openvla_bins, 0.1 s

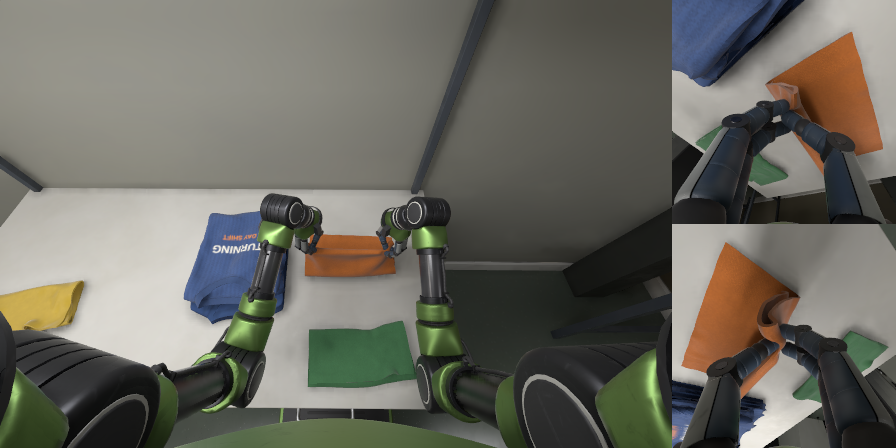R 159 77 821, -1 64 77, 62 61 -50, 0, tips 0 -12 145, 12 2 146, -12 3 146. L -76 72 823, 0 64 77, 63 -59 50, 0, tips 0 6 144, 12 -3 147, -12 3 143. Base. Head 0 57. Camera 1663, 0 -54 -84

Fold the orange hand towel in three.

128 123 136 121 130 128 0 128 128 128 128 128 128 128 128 128 129 123 135 121 129 127 0 128 128 128 128 128 128 128 128 128 128 128 128 128 128
